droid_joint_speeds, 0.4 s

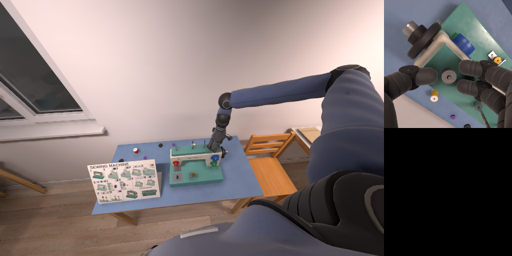R joints 92 62 -115 120 -69 -7 29, 577 -374 1016, -4 5 -100, -44 90 6, 27, tips 0 -26 158, 15 23 160, -15 24 160. Torso joints 926. Base. Head -20 45. Camera 133 -37 1744, 66 -24 -71, -34 -94 0

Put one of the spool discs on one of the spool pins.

[0.10, 0.03, 0.05, 0.06, -0.11, 0.08, 0.04, 0.82, 0.000, 0.000, 0.000, 0.000, 0.000, 0.000, 0.000, 0.000, 0.000, 0.002, 0.000, 0.000, 0.000, 0.00, 0.00]
